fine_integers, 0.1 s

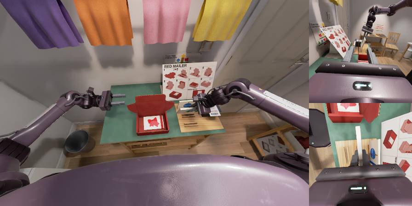R 441 -271 1018, 25 31 -92, 96 0 26, 10. L 490 144 1101, 0 -100 0, -100 0 0, 40. Base. Head -5 56. Camera 125 -7 1587, 56 -5 -83, -9 -100 0
44128,-27074,101756,-21052,-22046,-6259,1042,49021,14350,110133,12077,-12116,12078,4027,0,0,0,-855,9773

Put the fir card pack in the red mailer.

43547,-22189,102653,-21167,-22405,-7259,25,49107,14355,110101,12084,-12106,12074,4027,0,7,0,-848,9772
